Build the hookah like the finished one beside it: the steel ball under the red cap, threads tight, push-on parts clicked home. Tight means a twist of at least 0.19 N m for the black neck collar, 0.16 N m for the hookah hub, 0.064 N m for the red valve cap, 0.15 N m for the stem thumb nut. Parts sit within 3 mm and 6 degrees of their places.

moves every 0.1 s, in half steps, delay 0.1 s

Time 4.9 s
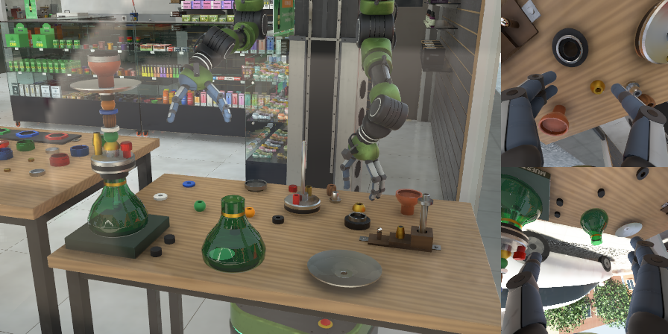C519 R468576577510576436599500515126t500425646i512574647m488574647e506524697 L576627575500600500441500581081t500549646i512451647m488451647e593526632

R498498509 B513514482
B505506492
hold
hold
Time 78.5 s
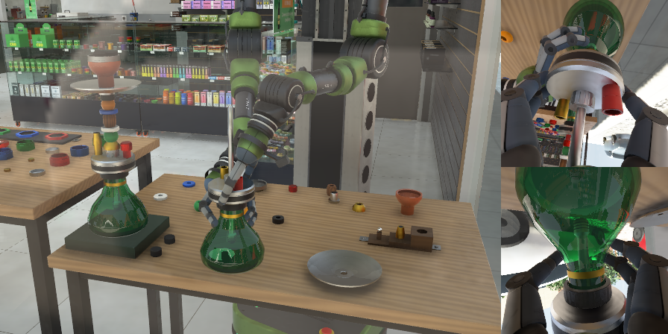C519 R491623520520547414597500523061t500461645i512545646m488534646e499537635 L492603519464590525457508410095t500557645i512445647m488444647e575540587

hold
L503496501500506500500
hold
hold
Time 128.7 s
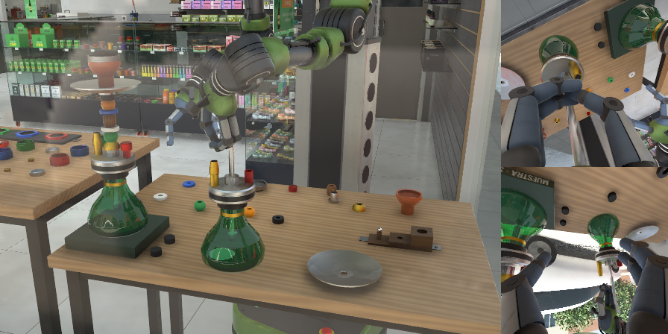C519 R465591574507577436599500510101t500440645i512558646m488558647e508539693 L482578518486595528431470566068t500537654i512455650m488449650e554521559

Lt500541492i500468497m500474497
Lm500495498
Lt500504498i500496498
Lt500496499i500504499m500504499
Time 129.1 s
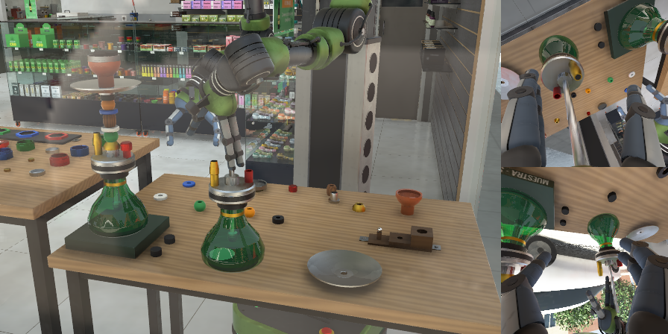C519 R465591574507577436599500510101t500440645i512558646m488558647e508539693 L482578518486595528431470566126t500577646i512424647m488424647e554521559

L503498501t500487500i500513500m500513500
L504500501497500499500m500512499
L508500497t500490499i500508499
L509500495497500497500t500490499i500508499m500507498
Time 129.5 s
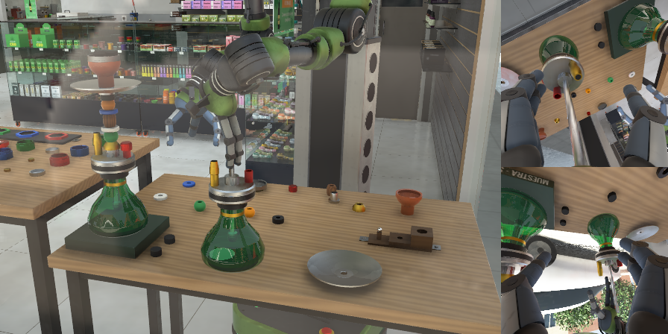C519 R465591574507577436599500510101t500440645i512558646m488558647e508539693 L482579517487595527430471566110t500564646i512437647m488437648e554522559

L511500494496500495500t500489499i500509499m500509499
L512500492496498493500t500488500i500510500m500510500
L512500492496498493500t500487500i500511500m500512500
L512500492494498494500t500487501i500512500m500512500
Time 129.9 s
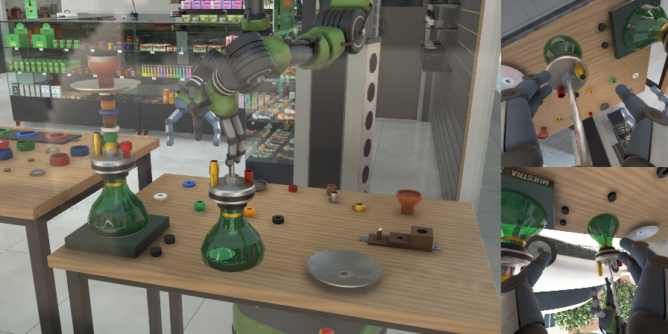C519 R465591574507577436599500510101t500440645i512558646m488558647e508539693 L484579516489596526429475566089t500553645i512446647m488446647e555522559

L513500494494498496500t500487500i500511500m500511500
L513500494494500496500t500495500i500512500m500512500
L512500492496500493500t500495500i500505500m500505500
L512500492496500493500t500497500i500505500m500505500
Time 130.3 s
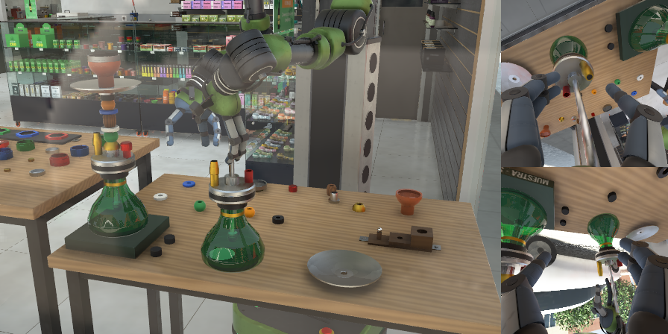C519 R465591574507576436599500510101t500440645i512558646m488558647e508539693 L486579514493597522428479566062t500540645i512461647m488461647e555522559

L512502492496498493500t500495500m500503500
L512502492496498493500t500483497i500513498m500513498
L513502494496498493500t500495499i500504499m500504499
L513500494494498496500t500503500i500499500m500499500
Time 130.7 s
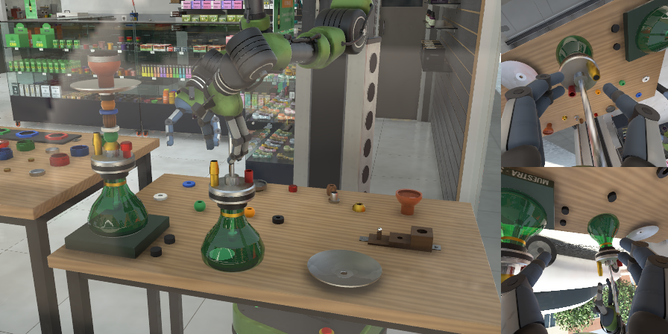C519 R465591574507577436599500510101t500440645i512558646m488558647e508539693 L488580513496598520427484566045t500530644i512467646m488468646e555522559

L511502494494498496500i500495501
L509504495t500506501
L507506496499500496500i500499500
L504508499
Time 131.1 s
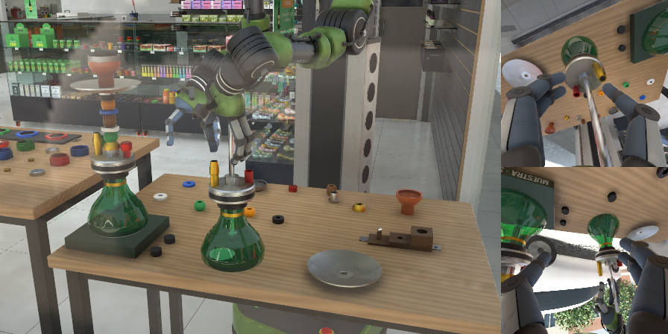C519 R465591574507576436599500510101t500440645i512558646m488558647e508539693 L489580511498598517426487566055t500536645i512464647m488464646e555522559

L503510501
L501510502
L501508502
hold
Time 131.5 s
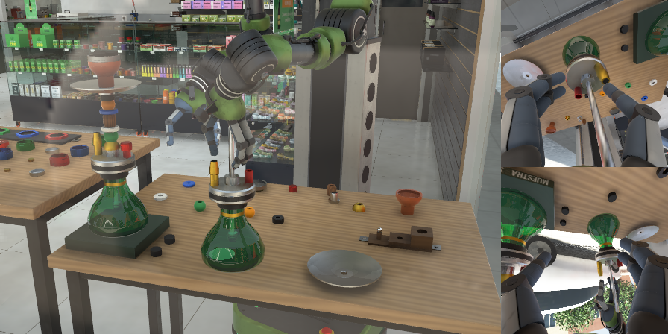C519 R465591574507577436599500510101t500440645i512558646m488558647e508539693 L490582511499598518426488566055t500537645i512464646m488464646e555522559

L503502501
hold
hold
hold
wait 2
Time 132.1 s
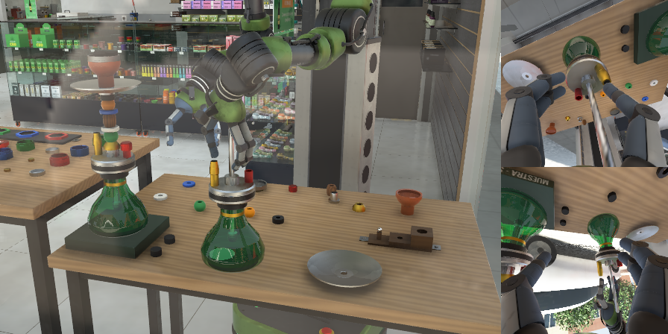C519 R465591574507577436599500510101t500440645i512558646m488558647e508539693 L490583511499598518426488566055t500537645i512464646m488464646e555521558

hold
L501502504
L501506504
L503512503
L503516503
L503518503
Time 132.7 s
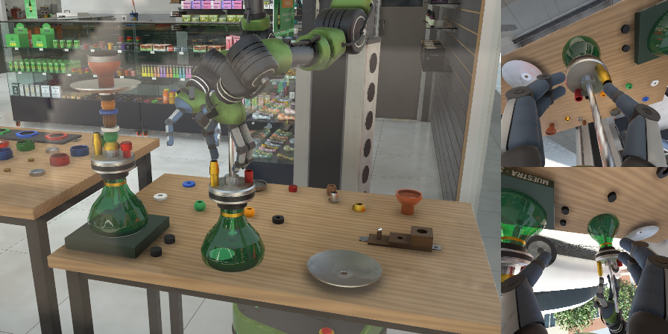C519 R465591574507577436599500510101t500440645i512558646m488558647e508539693 L490585511499598518426488566056t500537645i512464646m488464646e555522559

L503520503
L503526503
L503532503
L505534503
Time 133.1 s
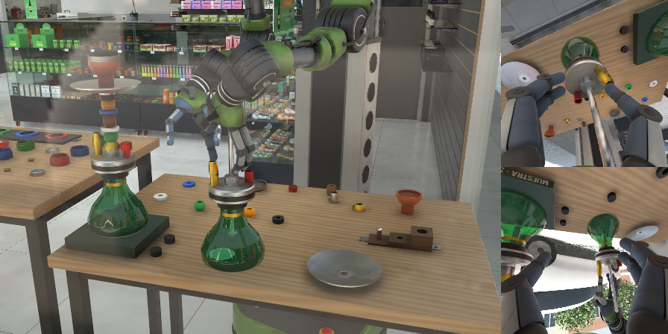C519 R465591574507576436599500510101t500440645i512558646m488558647e508539692 L489586511497598518426485566059t500540645i512464646m488464646e555521558

L506534504t500496501
L506534504
Lt500494502
Lt500493502
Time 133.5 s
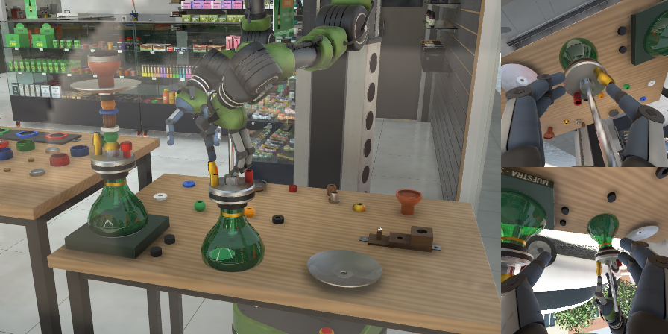C519 R465590574507576436599500510101t500440645i512558646m488558647e508539692 L489586511495598519427483566060t500541645i512464646m488464646e555520557

L506532506t500492502
Lt500491502
Lt500491502
Lt500490501
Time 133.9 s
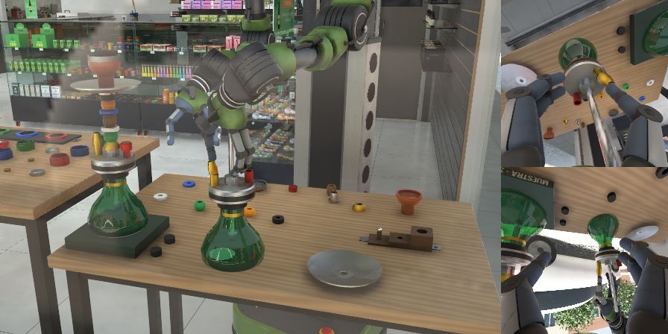C519 R465590574507576436599500510101t500440645i512558646m488558647e508539692 L489586511494598520427482566059t500540646i512464646m488464646e555520557

L508534506t500490501
L510534505t500489501
L512534504
L514534504t500488501
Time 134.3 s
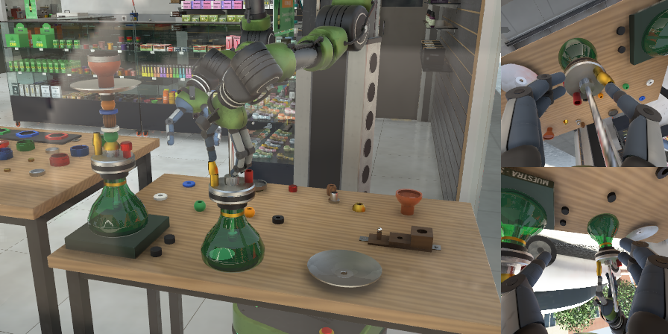C519 R465590574507576436599500510101t500440645i512558646m488558647e508539692 L489586511494598520427482566059t500540646i512464646m488464646e555520557

L514534504
L514534504t500487500
L514536504t500486500
Lt500485499
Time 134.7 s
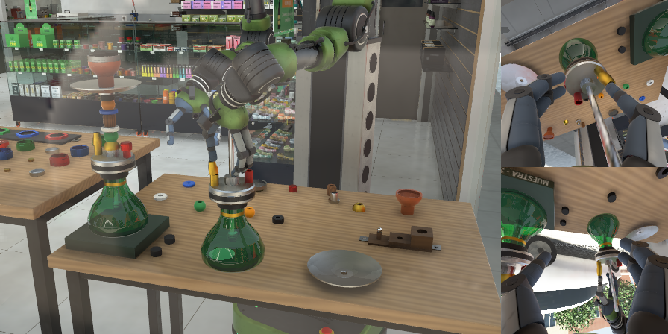C519 R465590574507576436599500510101t500440645i512558646m488558647e508539692 L490586510494598520427482566060t500541646i512464646m488464646e555520557

Lt500484499
L512534504494500487500t500484499
Lt500484499
L509534503
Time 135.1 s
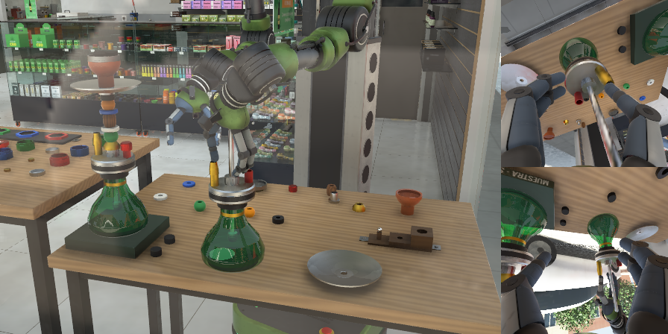C519 R465590575507576436599500510101t500440645i512558646m488558647e508539692 L490586511494598519427482566057t500539646i512464646m488464646e555521557

hold
Lt500484499
L509530503
L508526504t500484499
L506518504
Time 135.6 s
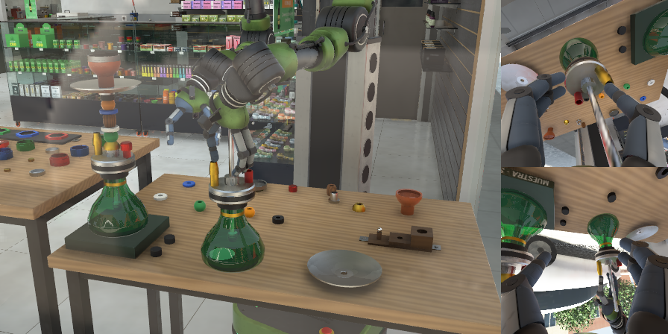C519 R465590574507576436599500510101t500440645i512558646m488558647e508539692 L490586511495598519427483566056t500538645i512464646m488464646e555521557

L504510505t500484499
L503502503
L503494503
L504488501t500488499
